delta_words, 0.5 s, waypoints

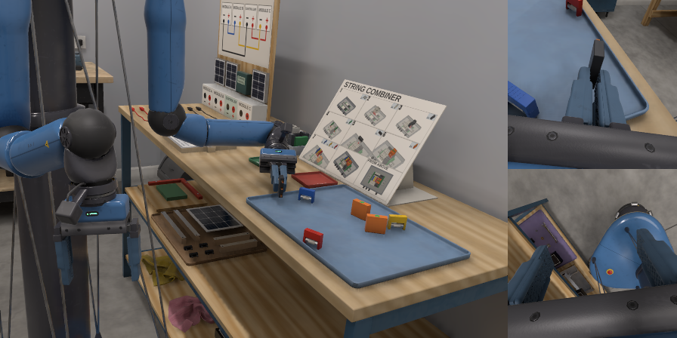R -210 418 674, 9 99 -8, -99 8 -11, 94. L 97 422 1141, 4 35 -94, -100 0 -4, 9. Base. Camera 472, 2 32 95, 100 -8 0

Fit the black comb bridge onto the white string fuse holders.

R right 0 L right 58 up 106 away 71 tipaway 6 ccw 15 tipright 8 close 9 B500500500
